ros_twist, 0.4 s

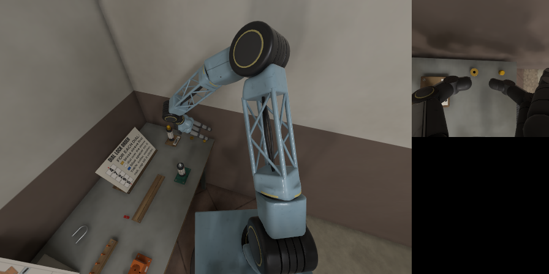R 682 267 91, 34 -26 -90, -38 -92 13, 32, tips 0 -29 158, 30 124 157, 0 27 160, -30 122 160. Base. Camera 18 200 820, 64 -3 -76, -4 -100 0

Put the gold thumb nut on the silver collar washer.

twist: {linear: {x: 0.034, y: -0.006, z: -0.127}, angular: {x: 0.00, y: 0.00, z: 0.00}}
gripper: {position: 0.033}
thumb: {thumb_x: 0.000, thumb_y: 0.000, thumb_z: 0.000}
index: {index_x: 0.000, index_y: 0.000, index_z: 0.000}
middle: {middle_x: 0.000, middle_y: 0.000, middle_z: 0.000}
ring: {ring_x: 0.000, ring_y: 0.000, ring_z: 0.000}
cmd_vel: {linear: {x: 0.000, y: 0.000}, angular: {z: 0.000}}
